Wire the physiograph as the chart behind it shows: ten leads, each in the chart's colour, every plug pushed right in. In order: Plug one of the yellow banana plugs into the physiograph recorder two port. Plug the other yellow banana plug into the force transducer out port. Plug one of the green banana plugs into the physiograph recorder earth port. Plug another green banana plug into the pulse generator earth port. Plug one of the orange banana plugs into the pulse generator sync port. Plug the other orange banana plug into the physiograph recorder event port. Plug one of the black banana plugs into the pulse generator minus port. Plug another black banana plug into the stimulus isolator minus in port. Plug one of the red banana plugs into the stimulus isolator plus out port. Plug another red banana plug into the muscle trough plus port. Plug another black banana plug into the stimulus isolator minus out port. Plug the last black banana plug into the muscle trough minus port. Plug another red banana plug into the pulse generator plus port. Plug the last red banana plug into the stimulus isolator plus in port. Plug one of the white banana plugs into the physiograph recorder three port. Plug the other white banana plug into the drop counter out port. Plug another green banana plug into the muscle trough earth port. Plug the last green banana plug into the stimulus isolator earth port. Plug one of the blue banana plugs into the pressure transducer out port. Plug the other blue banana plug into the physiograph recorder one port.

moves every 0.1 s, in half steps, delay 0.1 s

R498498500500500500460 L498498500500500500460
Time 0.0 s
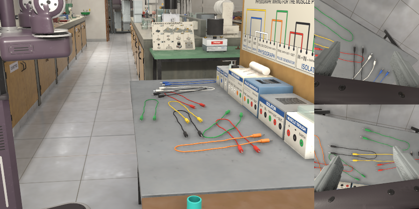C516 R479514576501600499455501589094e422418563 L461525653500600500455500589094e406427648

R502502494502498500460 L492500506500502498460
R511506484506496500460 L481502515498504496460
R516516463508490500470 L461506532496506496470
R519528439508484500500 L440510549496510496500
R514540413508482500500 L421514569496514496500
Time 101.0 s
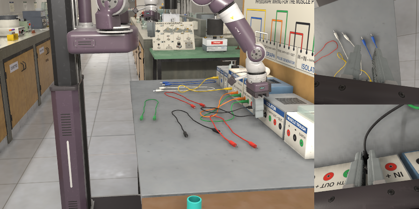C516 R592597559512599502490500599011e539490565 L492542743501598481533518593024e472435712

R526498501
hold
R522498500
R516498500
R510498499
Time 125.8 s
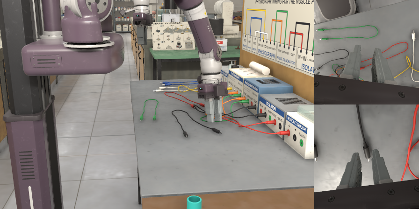C516 R551600544508598484587501550023e514486529 L484542652501598481531518593024e464436619

R501534494
R500520496
R500508498
R498502498502500500477
R498500498
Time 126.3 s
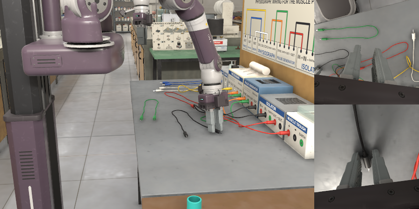C516 R551605544509599485587500550012e515491529 L484542652501598481531518593024e464436619

hold
hold
R498498496
R500488496
R505472494498498500500
R513448491500488500500
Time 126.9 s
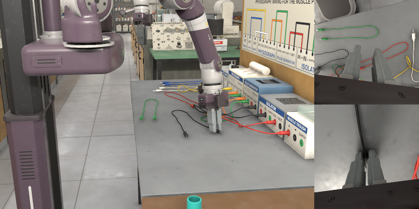C516 R552603543509598485587500550011e515489529 L484542652501598481531518593024e464436619

R522430484500472500500
R543422473500448500500
R563430461500428500500
R582452453500418500500
R590480448500416500500
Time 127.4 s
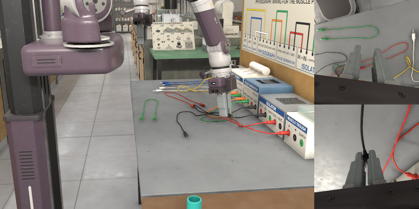C516 R563587537514599491558499582011e519475519 L483542652501598481532518593024e464436619

R596510452500416498500
R593530460500420498500
R579540477500436498500
R559542493500458496500
R538532502500480496500
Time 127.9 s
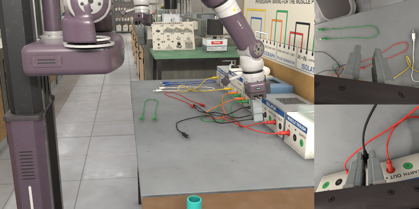C516 R586592527517599501495500600011e529489510 L484542652501598481531518593024e464436619

R522520502
R508508501
hold
hold
R504500500
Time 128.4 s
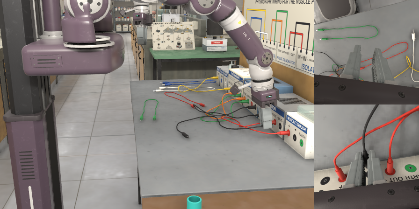C516 R590596527518598502490500599011e530494510 L483542652501598481531518593024e464436619

R510502501500498502500
R512502499
R512500499
R514498500
R518498500
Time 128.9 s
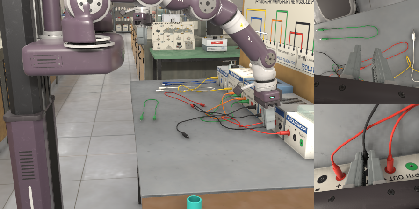C516 R593597528517599502489500599011e531499509 L484542652501598481531518593024e464436619

R520498502
R522498502
R520498502502500496500
R520498502
R520498502
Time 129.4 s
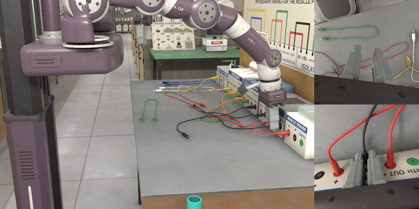C516 R597597528516599502489500599011e531505509 L483542652501598481532518593024e464436619

R516498502500500496500
hold
hold
R508498501
R502498500
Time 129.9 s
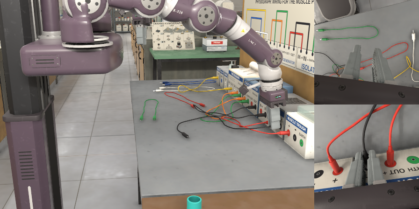C516 R597597528516599501490500599011e531506509 L483542652501598481532518593024e464436619

R500498500
hold
R500498500
hold
R498498498
R498498498500500500500
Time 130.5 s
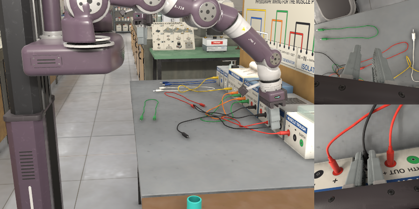C516 R597597528518598502490500599011e531503509 L484542652501598481532518593024e464436619

hold
hold
R498498498500500500512
hold
R498498500
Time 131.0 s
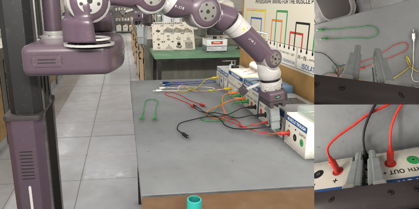C516 R597597528517598501490500599023e531503509 L484542652501598481531518593024e464436619

hold
hold
R496488498
R492474497502500502500
R476454497
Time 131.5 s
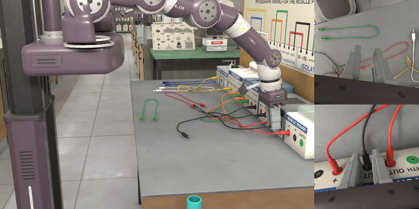C516 R597596528517598502490500599023e531500509 L484542652501598481531518593024e464436619

R454442499500500504500
R423446502500508504500
R393462504500520504500
R377480504500542504500
R371490506499562506500
